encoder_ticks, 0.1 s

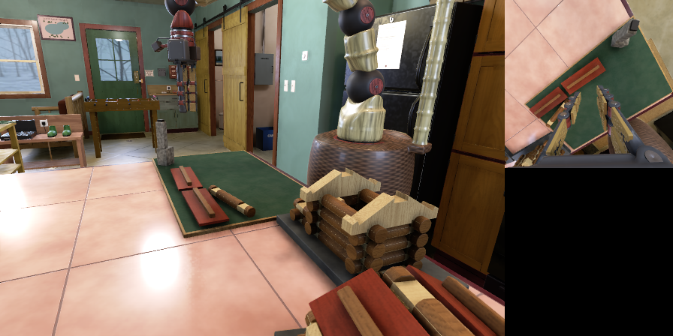R joints 26 16 22 77 1 64 -152, 596 -275 241, 0 1 -100, -81 -58 -1, 35. Torso joints 293. Camera 1075 524 331, -66 -69 -30, -73 68 1
2348,2235,2297,2928,2059,2781,315,35,293

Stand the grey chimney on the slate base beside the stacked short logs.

2396,2284,2281,2877,2050,2801,305,35,293
